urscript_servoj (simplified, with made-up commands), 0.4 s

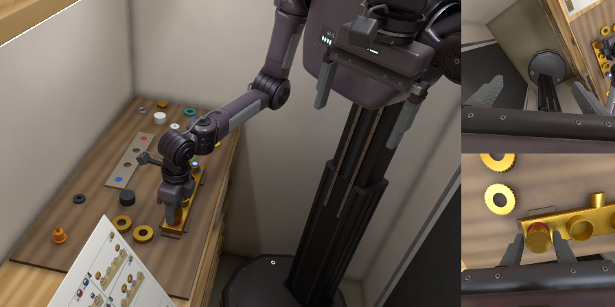R joints 4 -1 -18 86 4 -90 63, 457 -109 68, 0 0 -100, -75 -66 0, 45. L joints 166 48 -132 126 -83 48 164, 354 231 531, 0 0 -100, 19 -98 0, 110. Torso joints 936. Base. Camera 786 507 809, -49 -62 -61, -83 54 11
right: servoj([0.0650, -0.0168, -0.3068, 1.5046, 0.0642, -1.5683, 1.0926])
right: rq_move(151)
left: servoj([2.8993, 0.8297, -2.3039, 2.1983, -1.4442, 0.8424, 2.8633])
left: rq_move(0)
set_torso([0.936])
set_base([0.000, 0.000, 0.0000])

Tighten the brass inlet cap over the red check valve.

right: servoj([0.0801, -0.0159, -0.2292, 1.4876, -0.3546, -1.5720, 0.5288])
set_base([0.000, 0.000, -0.0003])
